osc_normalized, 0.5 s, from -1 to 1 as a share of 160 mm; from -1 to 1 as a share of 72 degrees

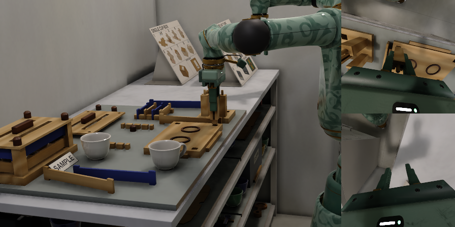R 400 -346 179, 0 0 -100, 87 50 0, 40. L 459 218 98, 0 0 -100, 2 100 0, 24. Base. Camera 97 1752 500, 30 -92 -26, -95 -30 -5

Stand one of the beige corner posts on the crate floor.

[0.000, 0.000, 0.000, 0.000, 0.000, 0.000, 0.27, -0.006, -0.001, -0.081, 0.000, 0.000, 0.000, 1.00, 0.000, 0.000, 0.000]
